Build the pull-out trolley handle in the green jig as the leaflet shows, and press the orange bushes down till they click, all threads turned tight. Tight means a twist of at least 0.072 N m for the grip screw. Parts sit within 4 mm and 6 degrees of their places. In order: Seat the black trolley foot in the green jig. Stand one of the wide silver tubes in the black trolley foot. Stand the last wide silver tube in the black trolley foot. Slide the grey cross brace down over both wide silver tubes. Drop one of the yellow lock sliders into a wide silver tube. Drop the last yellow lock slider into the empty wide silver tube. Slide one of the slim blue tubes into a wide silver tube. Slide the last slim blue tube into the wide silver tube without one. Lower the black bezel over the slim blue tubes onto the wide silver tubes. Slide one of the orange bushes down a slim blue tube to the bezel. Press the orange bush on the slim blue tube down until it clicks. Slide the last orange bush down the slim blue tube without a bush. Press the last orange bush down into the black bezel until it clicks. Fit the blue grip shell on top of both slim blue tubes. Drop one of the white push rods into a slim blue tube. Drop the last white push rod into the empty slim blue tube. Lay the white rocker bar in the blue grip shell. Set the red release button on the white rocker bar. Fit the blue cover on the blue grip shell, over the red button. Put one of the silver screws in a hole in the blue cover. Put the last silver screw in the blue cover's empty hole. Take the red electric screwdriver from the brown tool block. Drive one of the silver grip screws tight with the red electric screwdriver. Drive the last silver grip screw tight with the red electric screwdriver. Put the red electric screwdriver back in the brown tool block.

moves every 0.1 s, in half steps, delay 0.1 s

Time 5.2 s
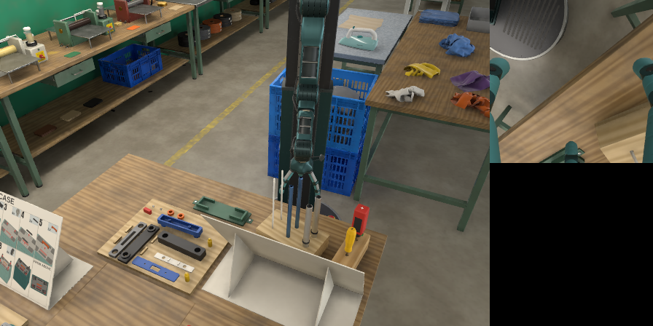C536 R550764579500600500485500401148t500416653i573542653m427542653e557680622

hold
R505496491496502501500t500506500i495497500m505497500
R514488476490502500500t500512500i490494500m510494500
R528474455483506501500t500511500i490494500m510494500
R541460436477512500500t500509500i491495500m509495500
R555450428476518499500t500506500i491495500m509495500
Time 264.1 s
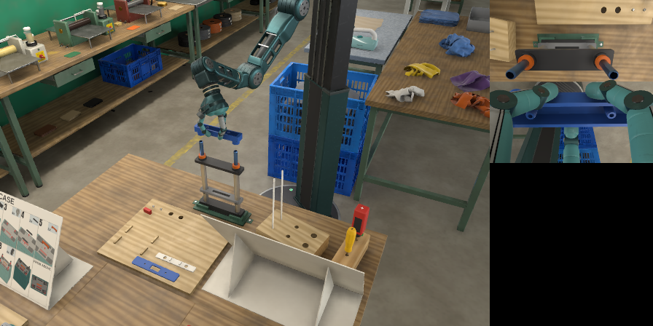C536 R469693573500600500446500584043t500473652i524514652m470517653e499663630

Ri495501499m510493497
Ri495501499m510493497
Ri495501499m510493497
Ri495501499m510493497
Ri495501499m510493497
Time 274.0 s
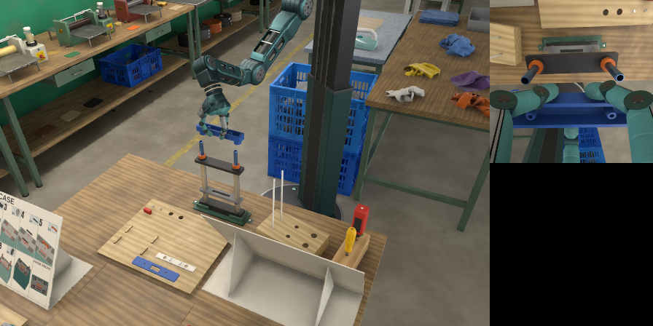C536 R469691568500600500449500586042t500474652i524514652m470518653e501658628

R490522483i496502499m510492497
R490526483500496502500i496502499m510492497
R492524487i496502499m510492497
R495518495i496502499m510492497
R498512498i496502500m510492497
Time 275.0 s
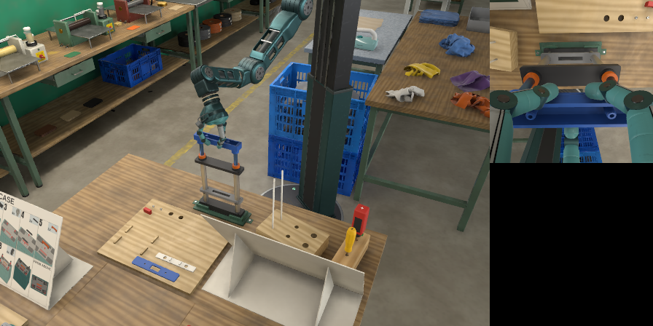C536 R467698565499600501447499585042t500474652i524514652m470518653e501656627

Ri496502499m510493497
R502500500i496502499m510493497
R502506500i496502499m510493497
R500512500i496502499m510493497
R500514500i496502500m510493497
R500510500i496502500m510493497
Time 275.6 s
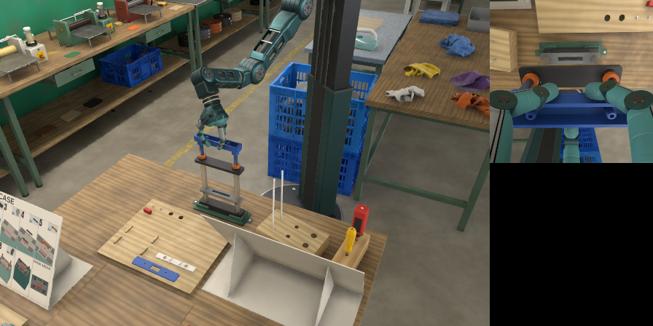C536 R467700565499600501447499585042t500474652i524514652m470518653e501657627

R500506500i496502499m510493497
Ri496502499m510493497
Ri496502499m510493497
Ri496502499m510493497
Rt500502499i498501499m506495498
Rt500501500i499500500m501499500
Rt500499500i501500500m499500500
Rt500498500i502501500m499501500
Rt500497500i502501500m499501500
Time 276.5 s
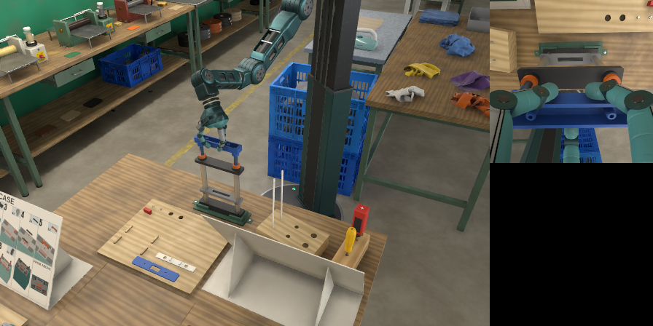C536 R467701565499600501447499585044t500473652i524514652m468518653e501657627

Rt500497500i503502500m498501500
Rt500491500i507504500m495503499
Rt500488500i510506500m493504499
Ri508505501m496502500
Rm499500500
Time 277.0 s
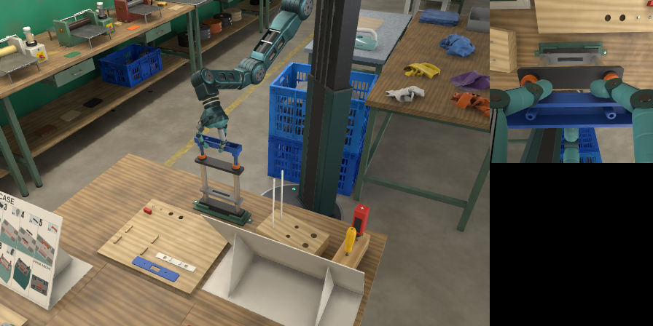C536 R467701565499600501447499585060t500464652i531518652m463521652e501657628

Rm502499500
hold
Rm502499500
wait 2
R500480500
R502458498
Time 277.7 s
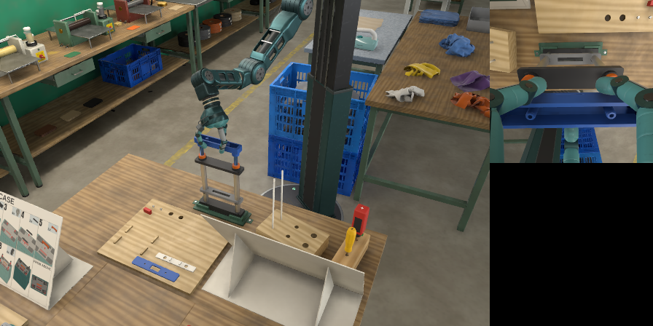C536 R467701565499600501447499585066t500459652i535520653m464521652e501657628

R510436484500504500500
R526434466500506500500
R547454443500508500500
R569488428500510500500
R583514426500512500500
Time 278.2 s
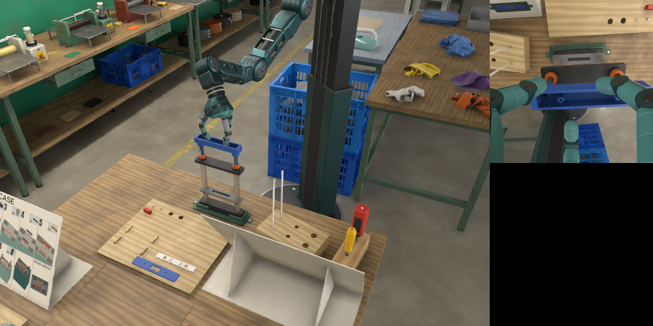C536 R474688556499600500451499587066t500459652i535520653m464521652e503652622

R588524433500512500500
R591530443500512500500
R594530453498514500500
R600534464498514500500
R601534472498514500500
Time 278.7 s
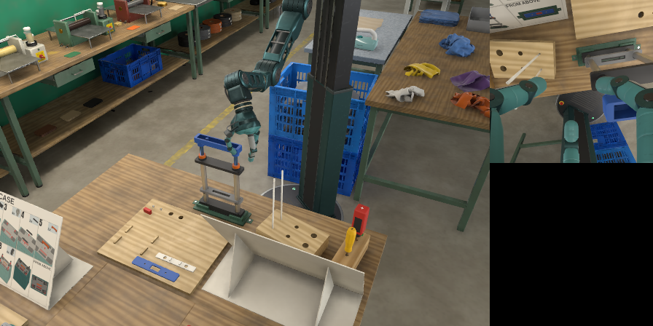C536 R497695541500600501462499592066t500459652i535520653m464521652e516654615

R602536482498512500500
R600536490498510500500
R587530498500508500500
R567522503
R543514504500502498500
